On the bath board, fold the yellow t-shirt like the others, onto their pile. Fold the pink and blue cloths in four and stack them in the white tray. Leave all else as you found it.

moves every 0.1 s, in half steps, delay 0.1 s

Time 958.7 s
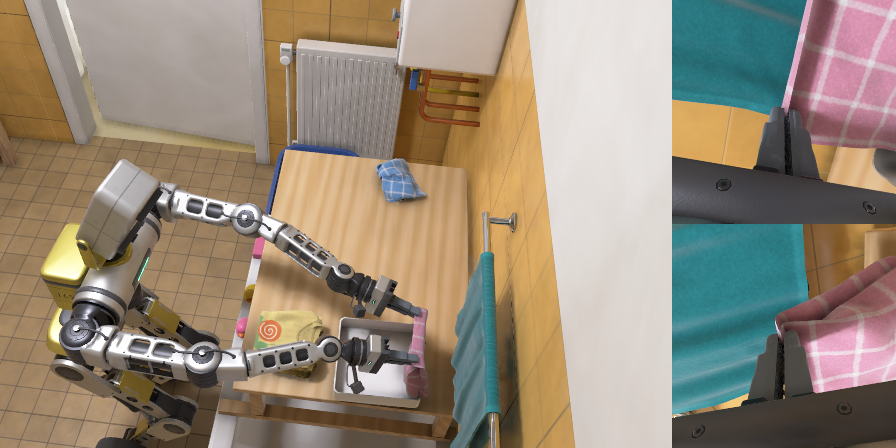C551 R562871442598520498480598502003e437859431 L566871473591519463481598502002e456854533

hold
hold
hold
hold
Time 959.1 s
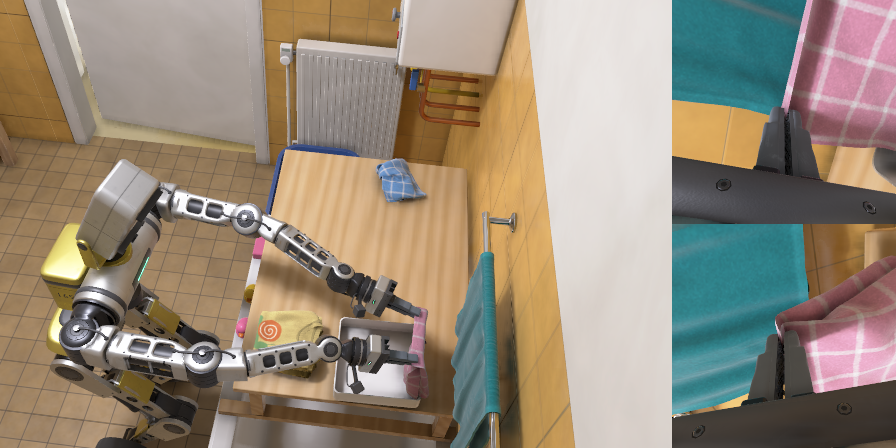C551 R562871441598520498480598502003e437859431 L566871473591519463481598502002e456854533

hold
hold
R504506498500500498500 L504506500500498498500
R508512498 L506514500
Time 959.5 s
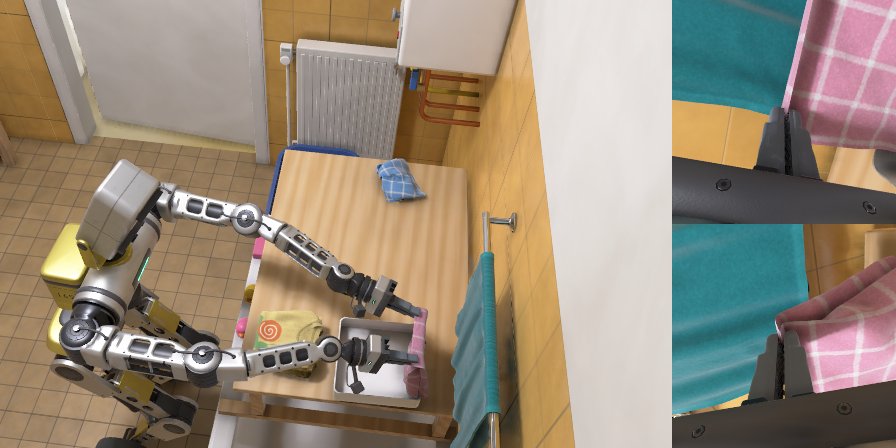C551 R562872441598519498481598502003e437859431 L566871473592518464481598502002e455855533

R508520498 L504522500500500502500
R502520498500500504500 L500522500502500504500
R490520499499500510500 L492520502502500508500
R480516501501502516500 L482516503501498514500
